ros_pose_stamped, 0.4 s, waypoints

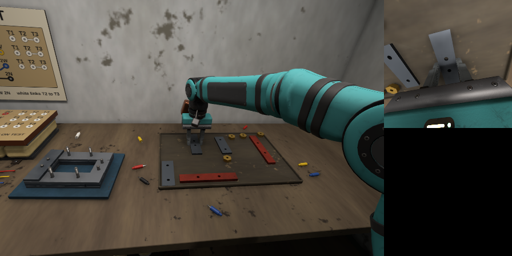R 740 440 19, 0 0 -100, -24 97 0, 40. Camera 53 405 465, 87 6 -48, 11 -99 7
pose: {position: {x: 0.7405, y: 0.4398, z: 0.0192}, orientation: {x: -0.121, y: 0.993, z: 0.000, w: 0.002}}
gripper: {position: 0.0395}

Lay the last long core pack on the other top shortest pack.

pose: {position: {x: 0.7403, y: 0.4405, z: 0.0374}, orientation: {x: -0.121, y: 0.993, z: -0.002, w: 0.001}}
gripper: {position: 0.0295}
